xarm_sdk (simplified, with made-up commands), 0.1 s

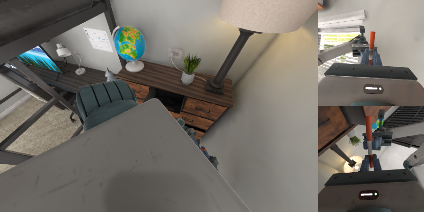R 403 45 936, 11 89 44, -99 5 16, 12. L 397 70 905, 17 -86 -48, 97 22 -5, 12. Camera 91 61 1640, 31 48 -82, 84 -54 0
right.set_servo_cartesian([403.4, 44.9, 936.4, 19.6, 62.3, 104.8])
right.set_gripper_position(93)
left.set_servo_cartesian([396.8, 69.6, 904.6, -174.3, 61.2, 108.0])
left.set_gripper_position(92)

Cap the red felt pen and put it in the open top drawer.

right.set_servo_cartesian([401.8, 50.3, 925.9, 22.0, 64.0, 106.9])
right.set_gripper_position(4)
left.set_servo_cartesian([399.3, 61.8, 917.2, -174.9, 64.0, 107.0])
left.set_gripper_position(0)
